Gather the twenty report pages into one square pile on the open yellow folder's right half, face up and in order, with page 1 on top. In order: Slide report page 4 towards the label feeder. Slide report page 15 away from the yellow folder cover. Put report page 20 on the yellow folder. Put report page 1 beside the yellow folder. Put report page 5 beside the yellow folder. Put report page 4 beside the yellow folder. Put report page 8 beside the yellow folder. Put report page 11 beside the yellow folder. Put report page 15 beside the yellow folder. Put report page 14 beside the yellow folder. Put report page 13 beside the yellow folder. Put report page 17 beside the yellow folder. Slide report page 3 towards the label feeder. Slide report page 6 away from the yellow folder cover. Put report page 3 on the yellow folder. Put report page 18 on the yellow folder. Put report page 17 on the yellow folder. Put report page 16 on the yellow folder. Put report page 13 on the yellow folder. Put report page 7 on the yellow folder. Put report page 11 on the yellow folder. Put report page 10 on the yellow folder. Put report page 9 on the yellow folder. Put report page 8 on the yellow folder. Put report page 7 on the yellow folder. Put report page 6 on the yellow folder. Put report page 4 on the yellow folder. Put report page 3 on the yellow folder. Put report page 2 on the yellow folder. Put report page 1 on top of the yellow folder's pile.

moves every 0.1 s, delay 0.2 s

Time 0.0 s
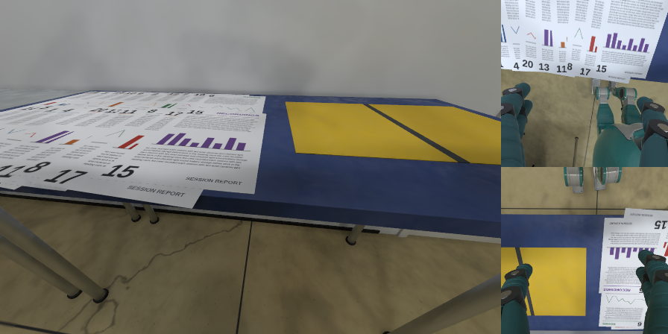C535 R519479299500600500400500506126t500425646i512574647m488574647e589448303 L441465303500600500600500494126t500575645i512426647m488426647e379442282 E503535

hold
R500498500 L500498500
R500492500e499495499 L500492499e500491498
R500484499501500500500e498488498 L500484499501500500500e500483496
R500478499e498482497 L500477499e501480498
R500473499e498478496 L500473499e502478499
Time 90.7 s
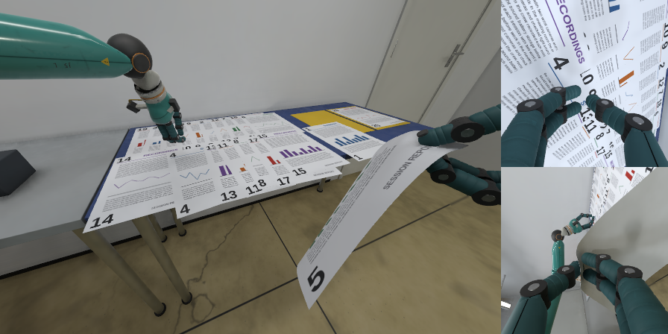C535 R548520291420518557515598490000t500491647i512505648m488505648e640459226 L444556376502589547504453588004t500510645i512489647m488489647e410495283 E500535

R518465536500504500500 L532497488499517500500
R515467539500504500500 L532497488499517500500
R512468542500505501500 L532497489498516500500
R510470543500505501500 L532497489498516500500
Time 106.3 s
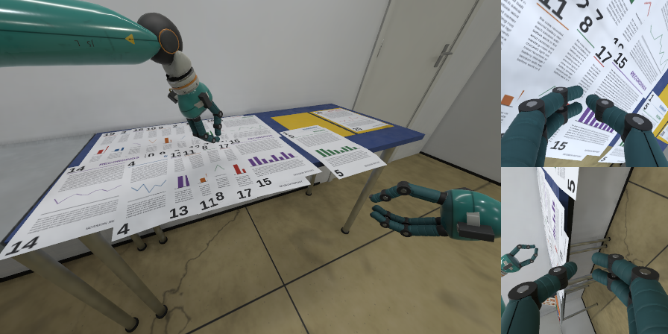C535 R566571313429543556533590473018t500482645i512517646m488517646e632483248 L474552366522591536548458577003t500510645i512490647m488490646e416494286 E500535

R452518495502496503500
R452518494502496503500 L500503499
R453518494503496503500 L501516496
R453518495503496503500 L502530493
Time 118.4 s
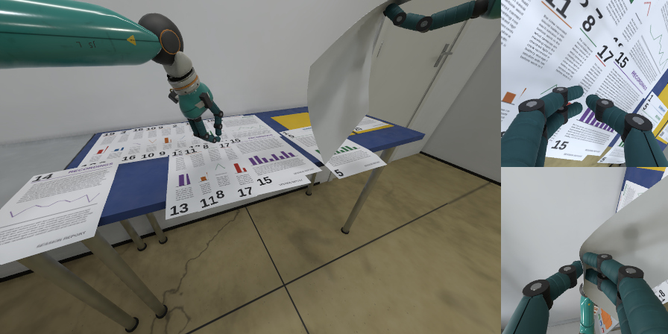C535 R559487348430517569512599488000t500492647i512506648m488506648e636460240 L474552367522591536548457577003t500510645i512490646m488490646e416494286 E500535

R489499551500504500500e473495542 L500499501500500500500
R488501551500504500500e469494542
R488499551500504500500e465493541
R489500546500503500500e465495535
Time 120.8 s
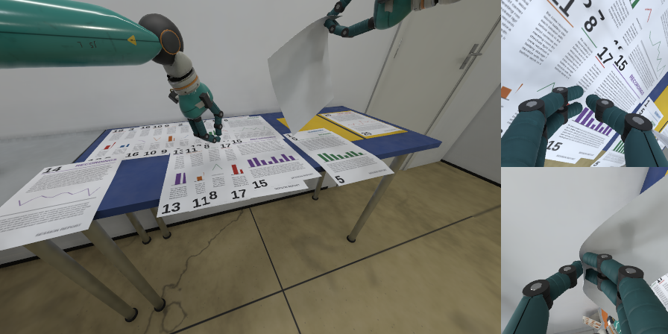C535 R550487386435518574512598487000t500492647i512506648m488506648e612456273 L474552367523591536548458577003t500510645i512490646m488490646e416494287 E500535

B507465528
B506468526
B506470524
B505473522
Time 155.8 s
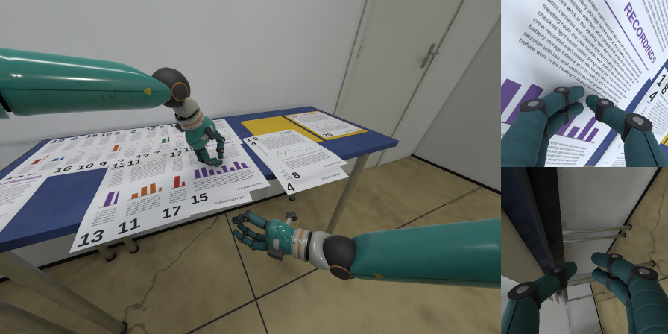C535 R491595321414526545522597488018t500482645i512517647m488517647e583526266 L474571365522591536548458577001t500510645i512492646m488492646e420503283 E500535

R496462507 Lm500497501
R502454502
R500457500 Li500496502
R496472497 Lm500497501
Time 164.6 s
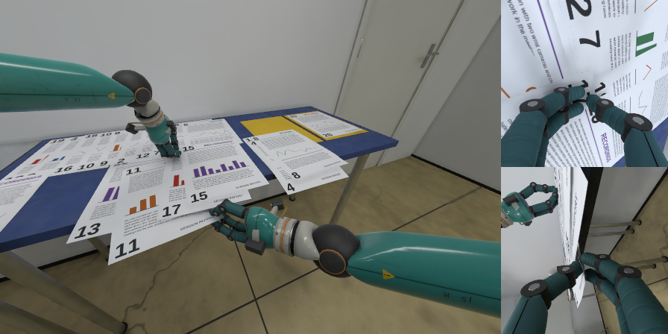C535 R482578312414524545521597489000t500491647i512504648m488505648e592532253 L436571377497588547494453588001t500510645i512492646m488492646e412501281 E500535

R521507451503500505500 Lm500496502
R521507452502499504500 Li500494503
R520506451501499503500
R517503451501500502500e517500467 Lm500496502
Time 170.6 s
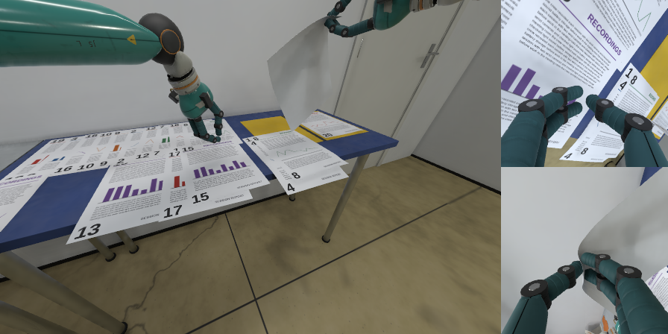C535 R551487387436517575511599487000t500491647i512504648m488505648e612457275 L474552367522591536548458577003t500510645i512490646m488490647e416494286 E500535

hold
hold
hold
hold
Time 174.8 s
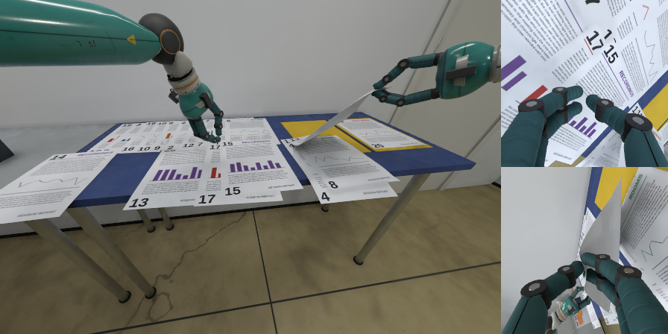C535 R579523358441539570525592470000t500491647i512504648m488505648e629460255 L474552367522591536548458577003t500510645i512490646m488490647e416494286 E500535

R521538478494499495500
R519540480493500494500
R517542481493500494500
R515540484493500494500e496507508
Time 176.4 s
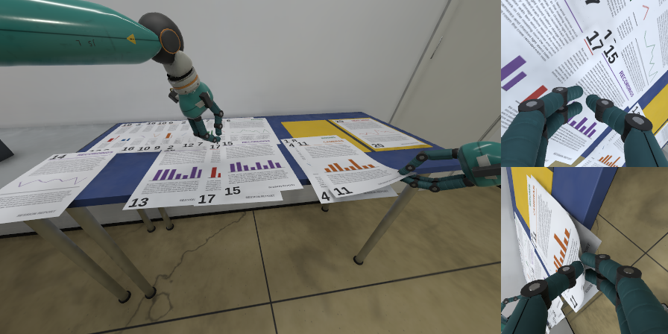C535 R599566336452567557543574449000t500491647i512504648m488505648e629468256 L474552367522591536548458577003t500510645i512490646m488490647e416494286 E500535

Rt500493499i500510499m500509499
hold
Rm500503500
hold
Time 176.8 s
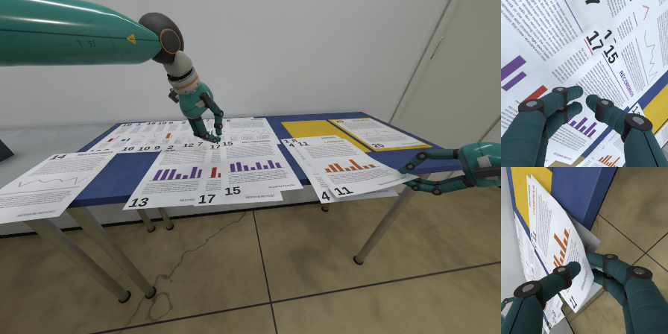C535 R599566336452567557543574449010t500486646i512512646m488513646e629468256 L474552367522591536548458577003t500510645i512490646m488490647e416494286 E500535

R502499498
R512498487
R522496475501500501500t500498500i500502500m500502500
R525489470503499503500
R523481472505498504500t500498500
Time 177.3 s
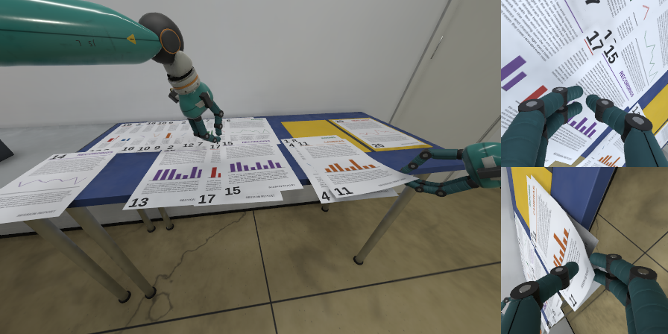C535 R601566334452567557543574449014t500484645i512515646m488515647e630467254 L475552367522591536548458577003t500510645i512490646m488490647e416494286 E500535

R522475474507497506500
R520474478508497507500
R512483486505498505500
hold
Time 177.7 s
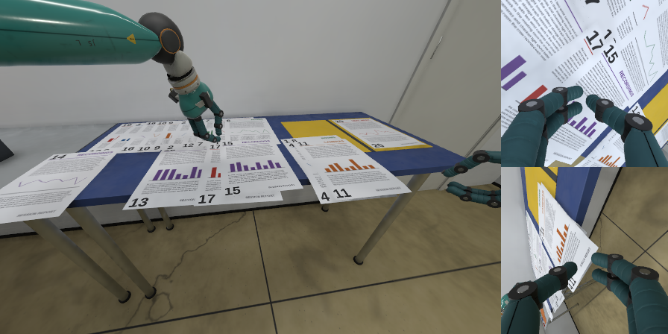C535 R612558321447560560540580456017t500482645i512516646m488517647e636463242 L475552367523591536548458577003t500510645i512490646m488490647e416494286 E500535

R500500500
hold
B500500499
B502497489
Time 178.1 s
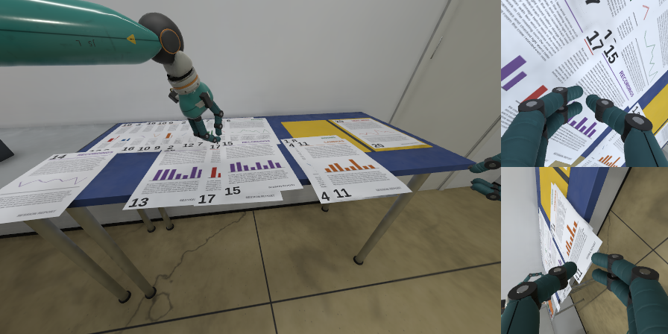C535 R615554318443554562537584460018t500482645i512517646m488517647e637461238 L474552367522591536548458577003t500510645i512490646m488490647e416494286 E500535

B506491473
B509485456
B511481445
B511480442
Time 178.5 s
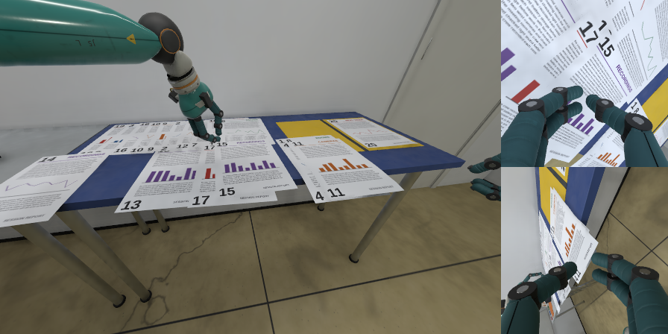C535 R615553318443555562537584460018t500482645i512517646m488517647e638462239 L475552367523590536548457577003t500510645i512490646m488490647e417494287 E500535

B510482447
B508486458
B505492476
hold
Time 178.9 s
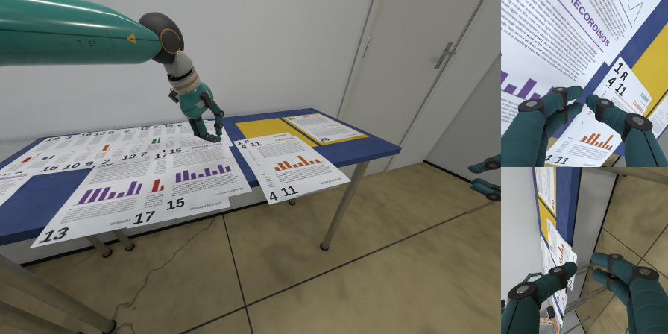C535 R615554318443554562537584460018t500482645i512517646m488517647e637461238 L475552367522591536548458577003t500510645i512490646m488490647e416494286 E500535

hold
hold
hold
hold
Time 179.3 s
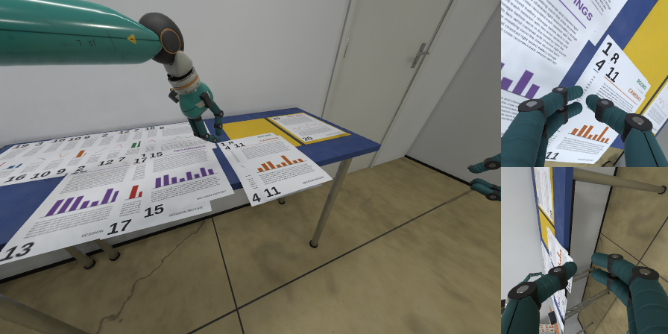C535 R615554318443554561537584460018t500482645i512517646m488517647e637462238 L474552367522591536548458577003t500510645i512490646m488490647e416494286 E500535

hold
hold
hold
L482505493
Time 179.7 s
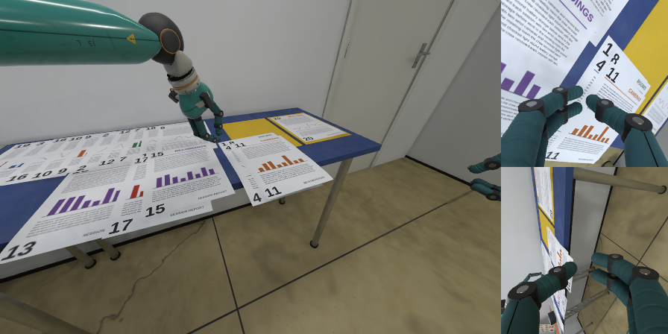C535 R614554318443554561537584460018t500482645i512517646m488517647e637462238 L474552367522591536548458577003t500510645i512490646m488490647e416494286 E500535

L465510486
L457512484
L459512484
L461514485
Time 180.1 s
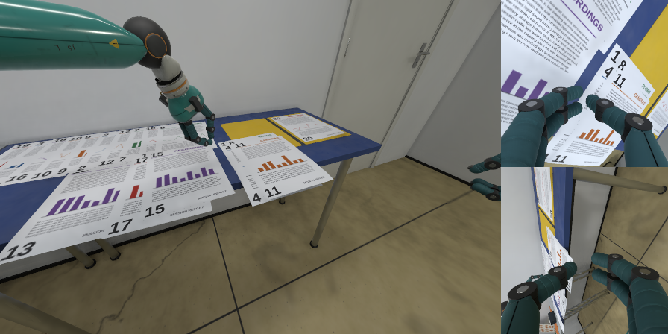C535 R615554318443554562537584460018t500482645i512517646m488517647e637462238 L467554363522591536548458577003t500510645i512490646m488490647e409495283 E500535

L466517487
L474524490
L483529493
L492524497
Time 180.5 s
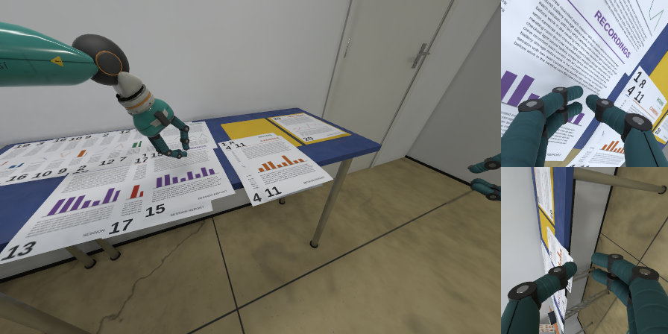C535 R615554318443554562537584460018t500482645i512517646m488517647e637462238 L450560357522591536548457577003t500510645i512490646m488490647e396497274 E500535

L498515500
L500508500
L499503499
L494502495
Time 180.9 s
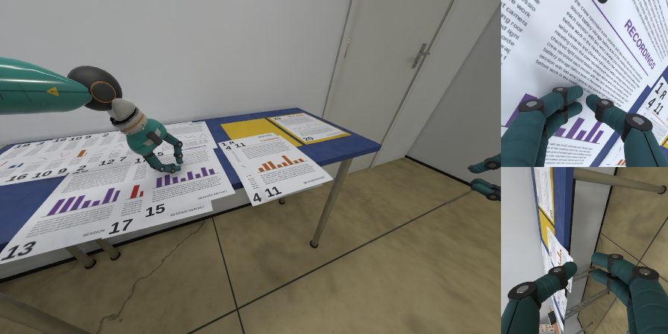C535 R615554318443554562537584460018t500482645i512517646m488517647e637462238 L445570355522591536548458577003t500510645i512490646m488490647e395501271 E500535

L487502491
L484501490m500498501
L484501489i500498501
L485501489
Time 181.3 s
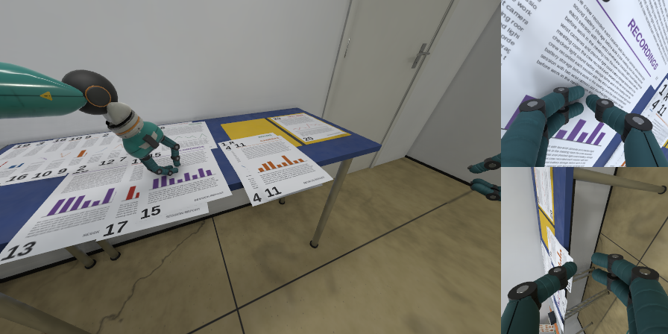C535 R615554318443554562537584460018t500482645i512517646m488517647e637462238 L442571353522591536548458577001t500510645i512492646m488492646e392501269 E500535

L486501490i500497502m500497501
L491498494
L496493498m500496501
L498476499i500497501m500498501
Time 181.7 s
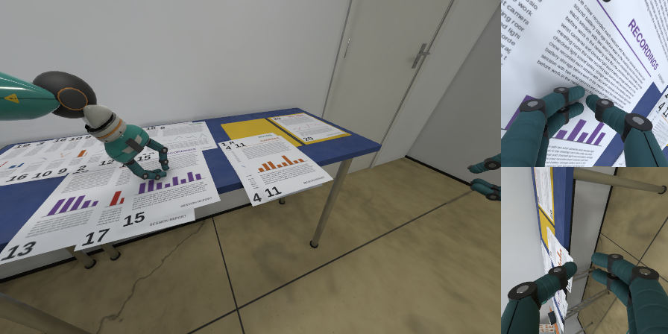C535 R615554318443554562537584460018t500482645i512517646m488517647e637462238 L436571349522591536548458577001t500510645i512492646m488492646e387500265 E500535

L496460499500499500500i500499500m500501500
L484463494500498500500i500501499
L471476489501497499500
L460485486502495499500
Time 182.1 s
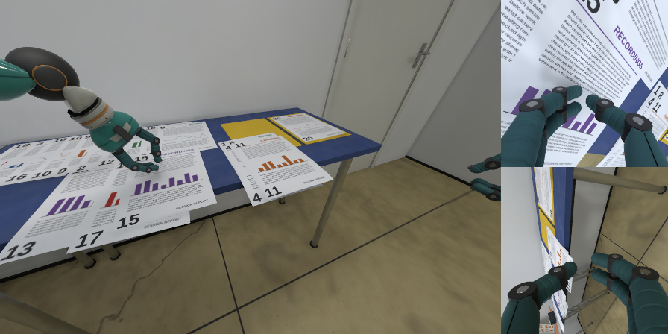C535 R615554318443554562537584460018t500482645i512517646m488517647e637461238 L434561348522591536547457577004t500510645i512489648m488489647e383494264 E500535

L455489484502495499500
L454491483502495499500
L454491484502494498500
L453490483502494498500
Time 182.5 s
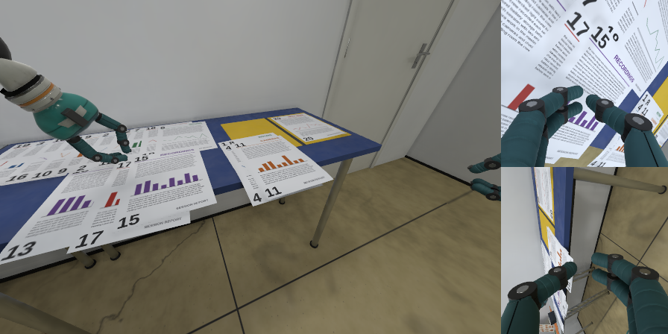C535 R615554318443554562537584460018t500482645i512517646m488517647e637462238 L418552342520589540542455579003t500510645i512490647m488490647e373486253 E500535

L453491483502495499500
L454491484502495499500
L457491485501495499500
L473494491501496500500
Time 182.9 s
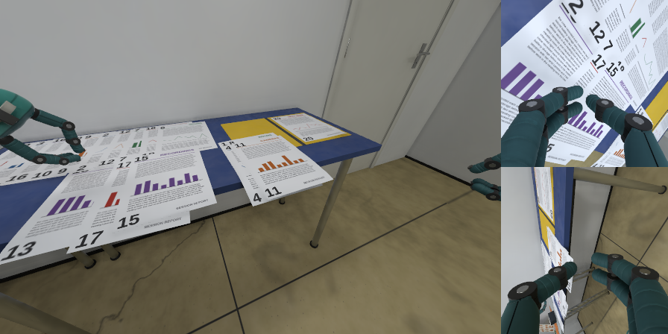C535 R615554318443554562537584460018t500482645i512517646m488517647e637462238 L397548334519587545534451580003t500510645i512490647m488490647e365477239 E500535

L491499497
L500501500500500500500
hold
L500500500
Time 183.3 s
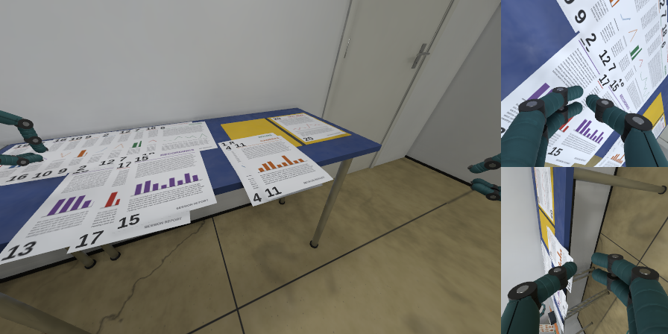C535 R615554318443554562537584460018t500482645i512517646m488517647e637462238 L385545330517586547529450581003t500510645i512490647m488490647e362471233 E500535

hold
hold
hold
L500501499
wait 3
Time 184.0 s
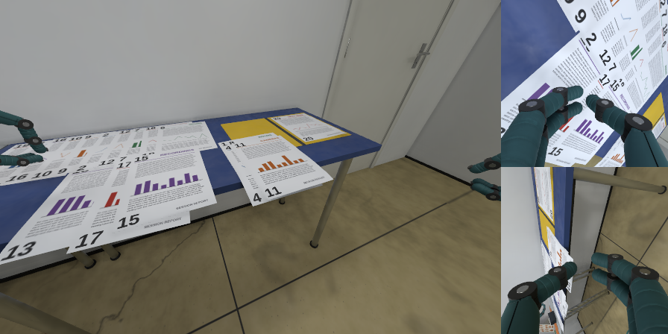C535 R615554318443554562537584460018t500482645i512517646m488517647e637462238 L385546330517586547530450581003t500510645i512490647m488490647e362471233 E500535

R478504497501499501500
R456508495502497503500
R448509494503497503500
R450508494503497503500
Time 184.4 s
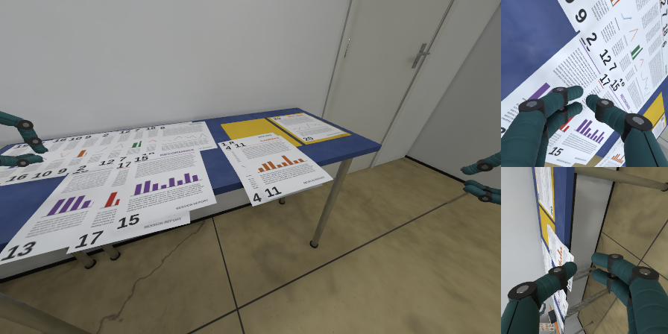C535 R608555317441553561536585461018t500482645i512517646m488517647e637462238 L385546330517587547530450581003t500510645i512490647m488490647e362471233 E500535

R450509493502497503500
R450509493502497503500
R449509493503497503500
R450509494503497503500
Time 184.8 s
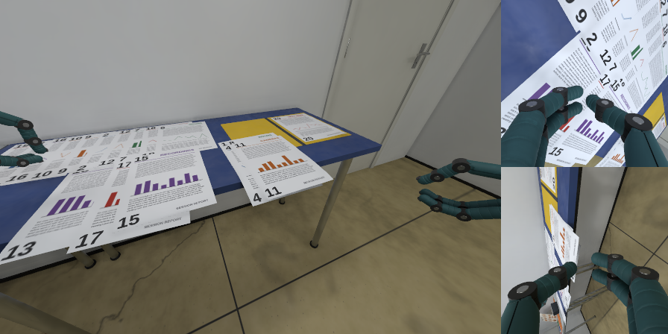C535 R585559314436548560534588466018t500482645i512517646m488517647e637467240 L385546330517587547530450581003t500510645i512490647m488490647e362471233 E500535

R450509494502496503500
R450509494502496503500
R449509493503497503500e492529509
R450509493503497503500e490531509
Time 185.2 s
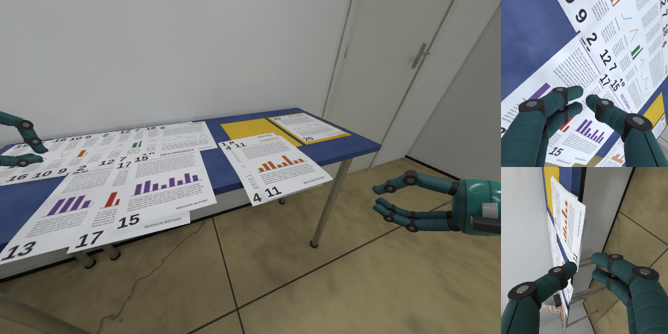C535 R562562311431542558531591471018t500482645i512517646m488517647e636477243 L385546330517587547530450581003t500510645i512490647m488490647e362471233 E500535

R450509494503497502500e487533509
R450509494503497502500e484533509
R450509493503497503500e481533511
R450510493502497503500
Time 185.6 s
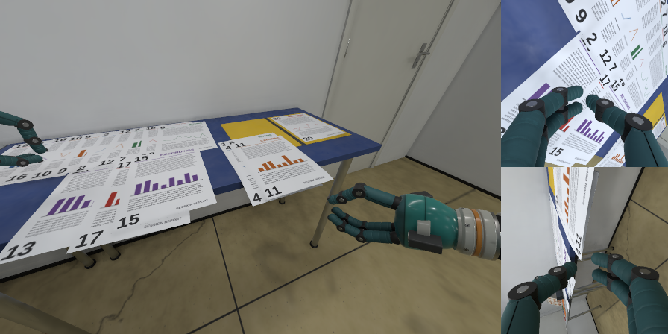C535 R540566308426537557528593477018t500482645i512517646m488517647e631491247 L385546330517586547530450581003t500510645i512490647m488490647e362471233 E500535

R449509494502497503500
R449508494503497503500
R450509494503497502500e470528515
R451509495502497502500e468525516
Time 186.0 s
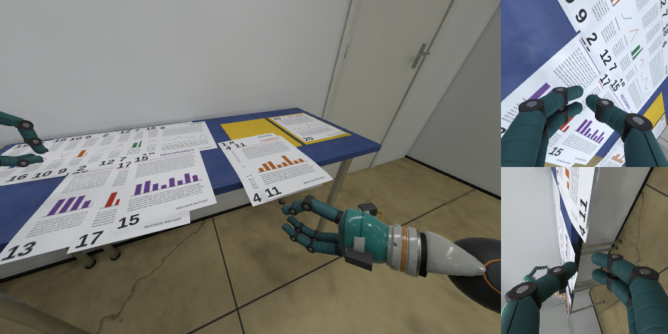C535 R517570305422531554525595482018t500482645i512517646m488517647e621506252 L385546330517587547530450581003t500510645i512490647m488490647e362472233 E500535

R453507502502498502500e466522515
R457505510501498501500e465517515
R460503518500499501500e465511518
R464502525
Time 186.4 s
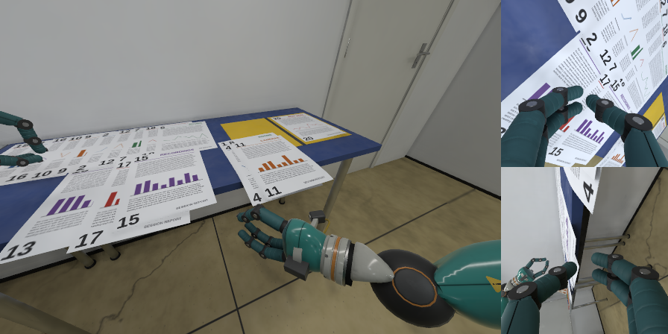C535 R495573304419526552522596486018t500482645i512517646m488517647e607517258 L385546330517586547530450581003t500510645i512490647m488490647e362471233 E500535

R471502527
R478500528
R483500527
R487500524
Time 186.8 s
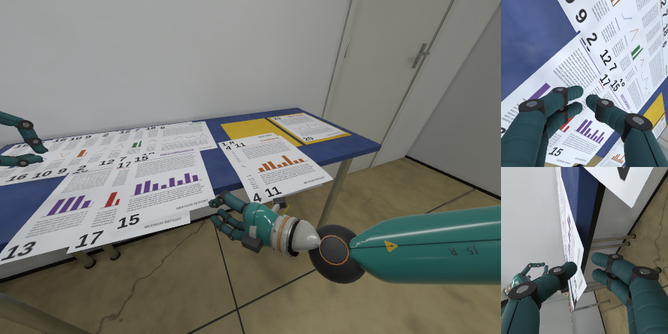C535 R480574315418526551522597486018t500482645i512517646m488517647e592521266 L385546330517587547530450581003t500510645i512490647m488490647e362471233 E500535

R493500514
R498500506
hold
hold
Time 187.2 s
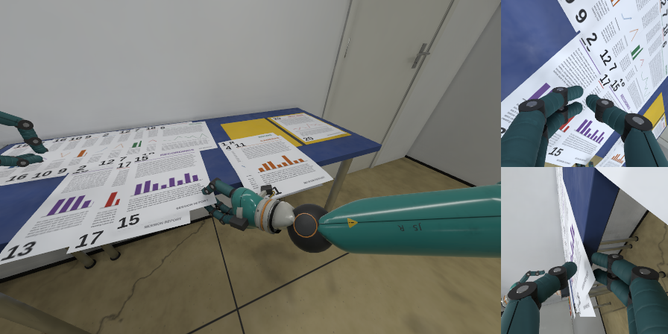C535 R476574323418526552522597486018t500482645i512517646m488517647e585522269 L385546330517587547530450581003t500510645i512490647m488490647e362471233 E500535

Rt500504500i500497500m500496500
Rt500505500i500496500m500495500
Rt500505500m500495500
Rt500505500i500496500m500495500
Rt500505500i500496500m500495500
